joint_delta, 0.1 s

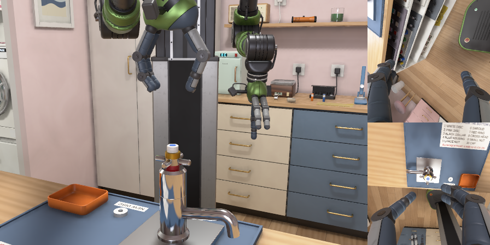R joints -15 36 78 34 -91 127, 658 0 305, 0 0 -100, -24 -97 0, 49, tips 0 -34 146, 12 32 147, -12 32 147. L joints 0 -39 129 0 -104 0, 254 221 121, 44 0 -90, -90 0 -44, 126, tips 0 75 145, 12 -74 147, -12 -74 147. Torso joints 816. Base. Camera 1268 41 375, -97 -3 -22, -3 100 0

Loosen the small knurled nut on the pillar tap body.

R498494494490523514493t500505500i500494500m500494500 L500500501500499500500
